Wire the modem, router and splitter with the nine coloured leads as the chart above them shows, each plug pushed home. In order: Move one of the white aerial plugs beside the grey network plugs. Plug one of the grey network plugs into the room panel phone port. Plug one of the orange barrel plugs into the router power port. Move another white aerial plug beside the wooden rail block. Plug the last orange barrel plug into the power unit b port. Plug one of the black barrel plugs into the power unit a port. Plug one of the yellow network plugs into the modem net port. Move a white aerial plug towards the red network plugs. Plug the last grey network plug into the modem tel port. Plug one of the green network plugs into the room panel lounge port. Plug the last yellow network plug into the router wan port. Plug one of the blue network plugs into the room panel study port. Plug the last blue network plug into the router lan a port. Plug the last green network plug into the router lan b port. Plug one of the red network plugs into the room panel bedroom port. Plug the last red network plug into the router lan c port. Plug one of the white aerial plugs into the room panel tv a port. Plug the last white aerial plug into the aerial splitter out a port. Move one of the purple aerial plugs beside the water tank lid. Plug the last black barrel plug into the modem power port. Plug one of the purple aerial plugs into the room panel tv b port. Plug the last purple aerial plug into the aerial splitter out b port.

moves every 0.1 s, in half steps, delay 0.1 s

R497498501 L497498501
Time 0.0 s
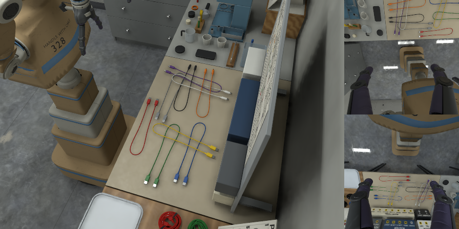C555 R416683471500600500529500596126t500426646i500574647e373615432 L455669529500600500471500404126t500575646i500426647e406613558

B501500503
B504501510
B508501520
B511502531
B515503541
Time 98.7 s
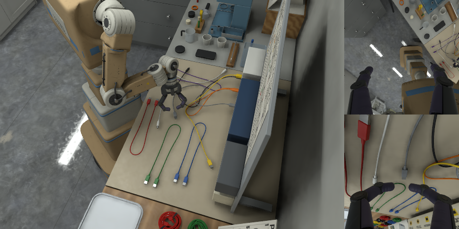C555 R491781455507593464598500519027t500478630i500522630e430730441 L445653613500600500557500418126t500575646i500426647e393597592

hold
R497498501
hold
R497498501
hold
hold
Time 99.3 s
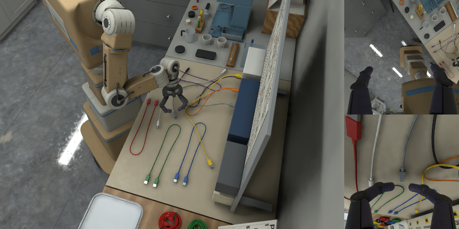C555 R492783455508593463598500519027t500478630i500522630e431730440 L445653613500600500557500418126t500575646i500426647e393597592

R497516501
R496532502502502501500
R496536502
R499530502t500505500i500495501
R498522499500500500500
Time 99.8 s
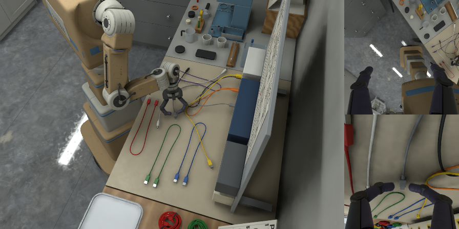C555 R491789455507593463598500518027t500478630i500522630e433730438 L445653613500600500557500418126t500575646i500426647e393597592

R497516501t500504500i500495500
R497508501t500503500i500495500
Ri500496501
Ri500496501
Rt500499501i500501501
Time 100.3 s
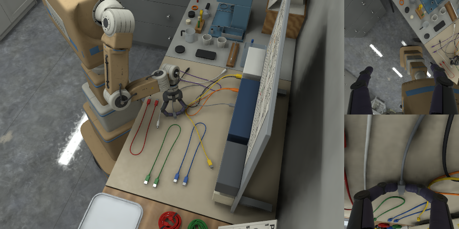C555 R491792455507593463598500519013t500484629i500514630e434729437 L444653613500600500557500418126t500575646i500426647e393597592

Rt500504498i500492496
Rt500510494i500483489
Rt500515491i500476484
R498498499t500514492
R498480499500498500500t500515492i500476485
R497454501500492500500
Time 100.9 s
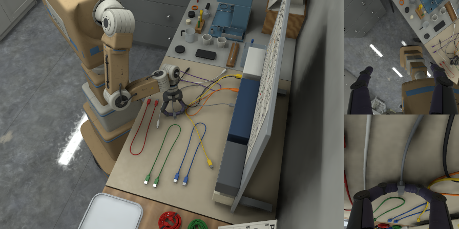C555 R491792455507593463598500519010t500486628i500512628e434729437 L445653613500600500557500418126t500575646i500426647e393597592

R497420505500480500500t500512493i500480487
R495398511498468499500t500509495i500485491e469504528
R495416523498450499500t500511494i500483489e476500516
R497448536498436499500t500512493i500480487
R504470547498430499500t500514491i500478484
